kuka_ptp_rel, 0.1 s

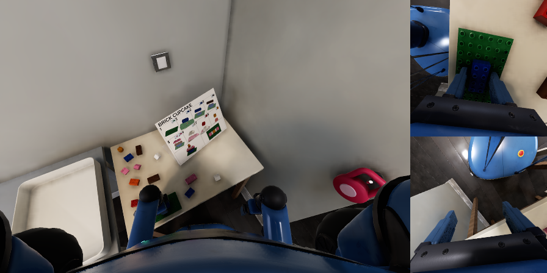R joints 4 -35 142 0 -107 -4, 215 -225 134, 0 0 -100, 0 100 0, 94. L joints -5 -25 117 0 -92 -61, 280 198 26, 0 0 -100, 91 41 0, 46. Torso joints 694. Base. Camera 102 -4 869, 58 -3 -82, -6 -100 0

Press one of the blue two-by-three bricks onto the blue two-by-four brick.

L: PTP_REL {A1 0.00, A2 -0.14, A3 0.96, A4 0.00, A5 -0.82, A6 0.00}
